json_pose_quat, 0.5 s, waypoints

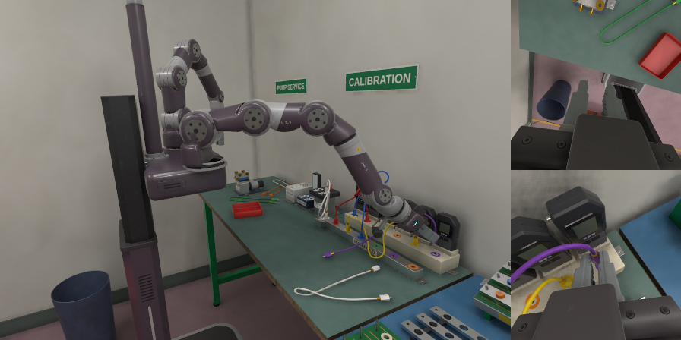R 633 -509 103, 72 -26 -64, -34 -94 0, 12. L 295 395 304, 0 0 -100, 10 -99 0, 23. Base. Camera -149 -1020 533, 40 88 -25, 91 -42 -5
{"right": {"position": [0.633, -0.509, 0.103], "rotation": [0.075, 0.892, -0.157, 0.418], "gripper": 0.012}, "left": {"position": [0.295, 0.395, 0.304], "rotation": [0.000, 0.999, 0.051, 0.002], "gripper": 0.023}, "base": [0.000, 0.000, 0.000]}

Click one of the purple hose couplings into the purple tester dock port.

{"right": {"position": [0.638, -0.510, 0.093], "rotation": [0.073, 0.890, -0.162, 0.420], "gripper": 0.000}, "left": {"position": [0.294, 0.395, 0.304], "rotation": [0.001, 0.999, 0.051, 0.002]}}
